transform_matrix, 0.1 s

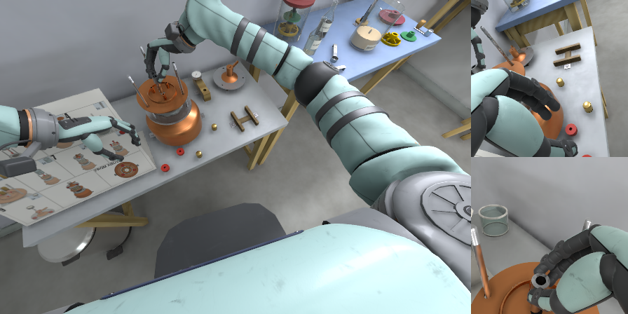R 582 76 232, -37 49 -79, 80 60 0, 11, tips 12 26 104, 20 50 105, 5 50 105. L 376 161 222, -23 -21 -95, -69 73 0, 34, tips 13 -16 105, 20 -63 105, 5 -63 105. Base. Head -16 56. Camera 160 -18 560, 37 -16 -92, -27 -96 6
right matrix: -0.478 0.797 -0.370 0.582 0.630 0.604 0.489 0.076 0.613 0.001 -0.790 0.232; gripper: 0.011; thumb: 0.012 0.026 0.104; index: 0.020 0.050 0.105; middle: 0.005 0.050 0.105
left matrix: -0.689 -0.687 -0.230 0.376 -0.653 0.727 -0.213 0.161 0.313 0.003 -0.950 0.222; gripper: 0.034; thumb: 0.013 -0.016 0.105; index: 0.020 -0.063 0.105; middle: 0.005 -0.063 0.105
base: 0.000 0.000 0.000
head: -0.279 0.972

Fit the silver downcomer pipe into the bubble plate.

right matrix: -0.484 0.797 -0.361 0.583 0.635 0.604 0.482 0.076 0.602 0.004 -0.798 0.229; gripper: 0.000; thumb: 0.013 0.037 0.101; index: 0.019 0.044 0.103; middle: 0.005 0.044 0.102
left matrix: -0.689 -0.687 -0.230 0.376 -0.653 0.727 -0.212 0.161 0.313 0.004 -0.950 0.222; middle: 0.005 -0.063 0.106
